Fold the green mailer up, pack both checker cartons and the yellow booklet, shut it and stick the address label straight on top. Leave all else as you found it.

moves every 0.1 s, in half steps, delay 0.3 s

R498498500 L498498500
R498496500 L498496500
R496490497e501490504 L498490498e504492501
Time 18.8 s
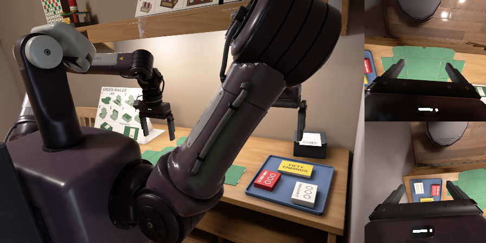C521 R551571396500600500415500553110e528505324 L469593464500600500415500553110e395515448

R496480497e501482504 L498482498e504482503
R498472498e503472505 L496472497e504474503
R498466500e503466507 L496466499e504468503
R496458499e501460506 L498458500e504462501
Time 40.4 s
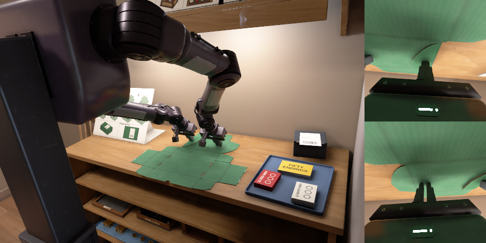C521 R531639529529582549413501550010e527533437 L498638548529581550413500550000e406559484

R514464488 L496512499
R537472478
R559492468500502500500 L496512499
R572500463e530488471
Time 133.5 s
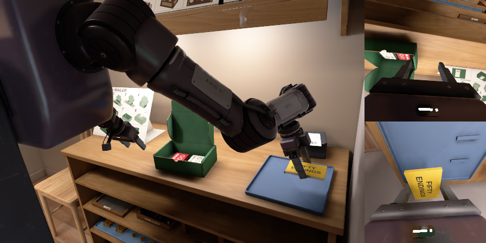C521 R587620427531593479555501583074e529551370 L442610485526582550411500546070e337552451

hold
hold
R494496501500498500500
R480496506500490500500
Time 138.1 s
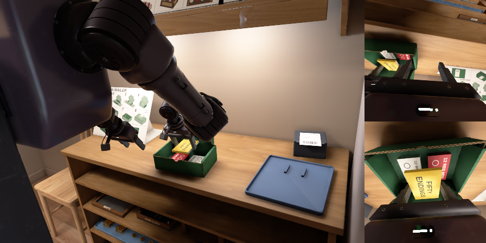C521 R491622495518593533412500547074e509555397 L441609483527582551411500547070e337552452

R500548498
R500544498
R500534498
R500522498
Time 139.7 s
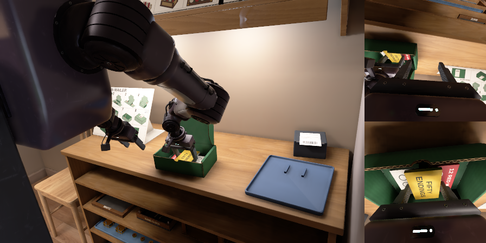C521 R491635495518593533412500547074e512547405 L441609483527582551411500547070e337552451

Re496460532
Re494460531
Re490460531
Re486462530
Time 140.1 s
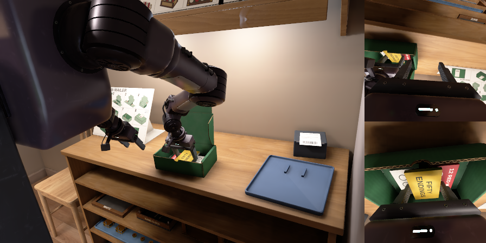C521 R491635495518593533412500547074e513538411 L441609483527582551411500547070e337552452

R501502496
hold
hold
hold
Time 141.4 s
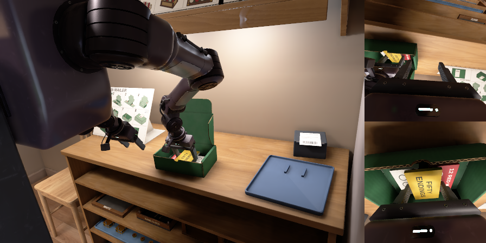C521 R491635495518593533412500547074e512528418 L441609483527582550412500547070e338558440

Le531528443
Le538528440
Le534522449
hold
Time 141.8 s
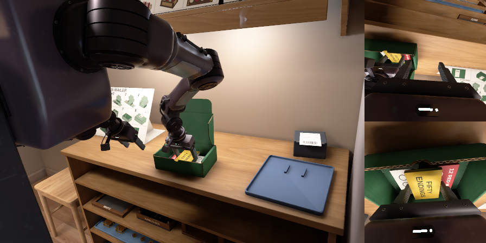C521 R491635495518593533412500547074e512528418 L441609483527582550412500547070e342565428

hold
R501502496500500500515
hold
hold
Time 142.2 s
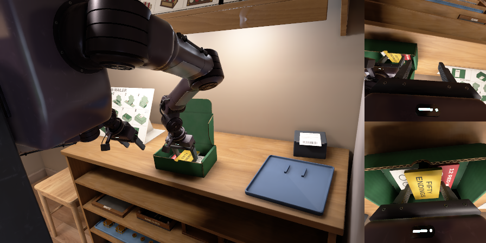C521 R491635495518593533412500547074e512529418 L441609483527582551412500547070e347569418

hold
hold
hold
hold
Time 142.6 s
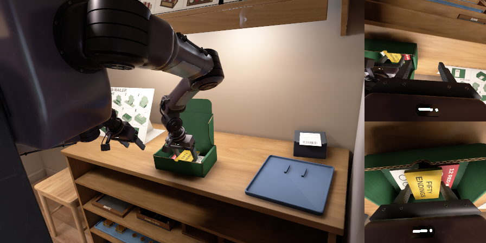C521 R491635495518593533412500547074e512529418 L441609483527582551412500547070e347569418

R496484491e506486503
R490458480
R487430473500498500500 L504498499506504503500
R482416466502496500500 L508496500513510507500
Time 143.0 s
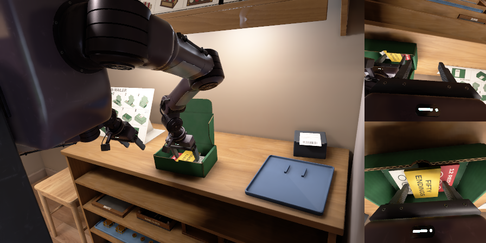C521 R491635495518593533412500547089e512529418 L441609483527582551412500547070e347569418

R485412471504490499500e542454483 L511496504520516512500
R492416478507482497500e542448481 L513496507524520515500
R497422485511472496500 L515496507526520515500
R500426488513466496500 L517496505526520515500
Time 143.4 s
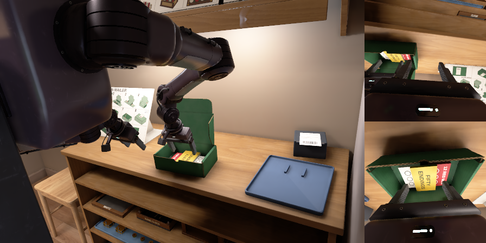C521 R489622490517593534411500546089e520521416 L442609484527580554413496550070e347568423

R502426488513466496500 L517496505526522515500
R502426488515466497500e541454457 L517494505526522515500
R500426488515464497500e541452453 L517494507526520515500
R502428490513464494500e535458454 L517496507526520515500
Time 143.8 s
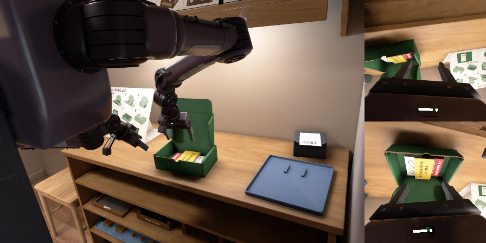C521 R487604486512589544404499527089e530510409 L445609486527572564423476560070e349566435

R501428492513464494500e532464451 L515496507526522515500
R501430494515464497500e530468449 L515496507526522515500
R506438503515466497500 L515496507526522515500
R511448516513466496500 L517496507526520515500
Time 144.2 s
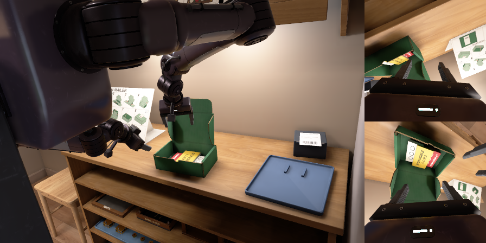C521 R488588484501584555400502500089e539500399 L449608488530562573438455564070e352566439

R516458536513464496500 L515496507526520515500
R519468550515464495500 L515496507526522513500
R522474557515464495500 L515498509526522515500
R521476559513464496500e493498517 L515496509526522515500
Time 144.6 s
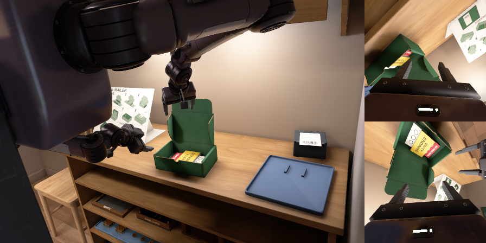C521 R490574485488577562404506474089e544494388 L453607490536550578455436562070e353565442

R521474559513466496500e489494524 L515494507526522515500
R521474559515466497500e486496530 L513496505526520515500
R521476559515464495500 L515496507526520513500
R523478559515464495500 L515496507526522515500
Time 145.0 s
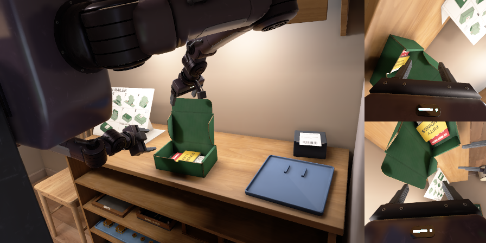C521 R495568497473572564415513449089e544494388 L457607492545539581473420553070e353564445

R525488564515466497500 L515496509526522515500
R526500568513466496500 L513496508526522515500
R524510568513468496500 L517496507524520515500
R523516561513472496500 L519498508524518513500
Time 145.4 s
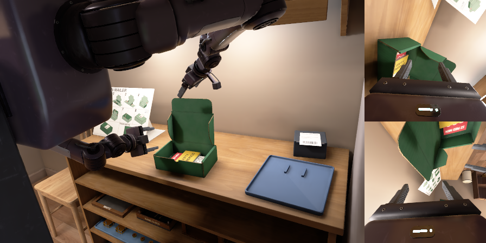C521 R500563511457566562433523430089e541493395 L461606493554529579491408539070e353562449

R517526542509480498500 L528500505521516510500
R509538516504492499500 L536504505513512508500
R502532500 L548506503507508505500
R501512494 L557508502504504501500
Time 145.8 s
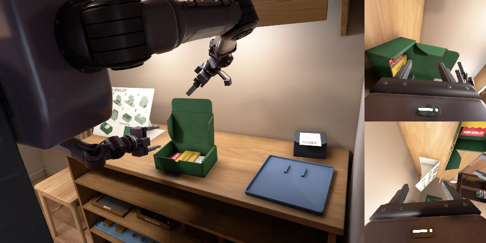C521 R506566526444561556453532418089e530499411 L465606496563520575506402521070e354560453

R501500494 L562510504502502500500
L564514506
L562514506
L556512504
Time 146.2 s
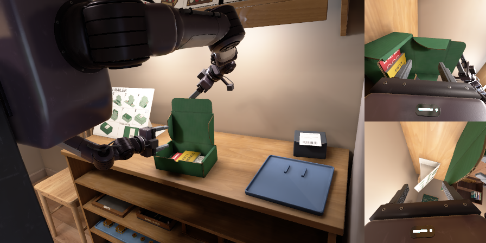C521 R507572529442561555456534416089e525505415 L475608497567517572511402513070e362562453

L538508501
hold
L500498498
hold
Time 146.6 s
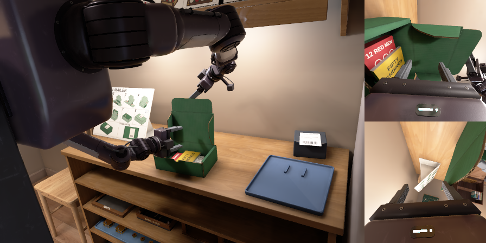C521 R507572529442561555456533417089e525505415 L489611499567517572512402513070e375565451

R499500496502500498463
L507504507
L519512520e531496506
R494502489 L519518520
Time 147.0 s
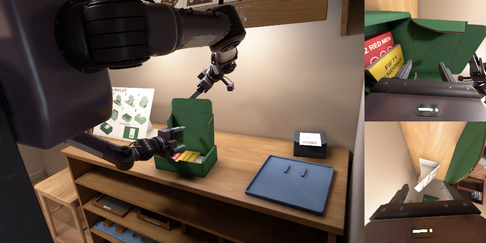C521 R507572529442561555456533417089e525505415 L491611499567518572512402513070e377566451

R487504473 L511522508
R481506460500500500500 L502516500
R478508453
R478510455498500500500e523490474
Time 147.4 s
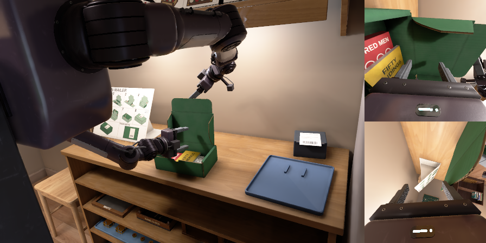C521 R507572528443560555456534417089e526504414 L494614502567518572512402513070e381565451

R480510457498498500500e520490479 L498504498
R480506457498498502500e519494477
R478504457 L496502497
R478502457496500501500
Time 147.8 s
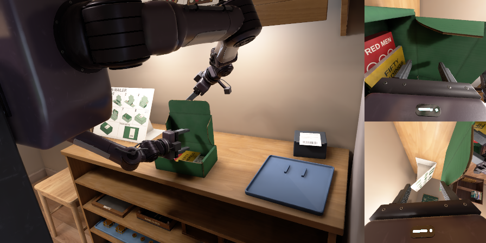C521 R502572520443561555455533417070e533501407 L495616503567518572512402513070e383566450

R478502457
R481508462491498504500
R482518464482498509500
R482528468475500514500
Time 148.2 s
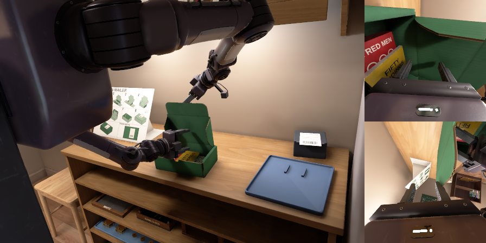C521 R498574511442561553455530416052e538500401 L495616503567519572512402514070e383566451

R483538470471500515500
R486548477466498516500
R489554484466498518500
R494556491464498516500
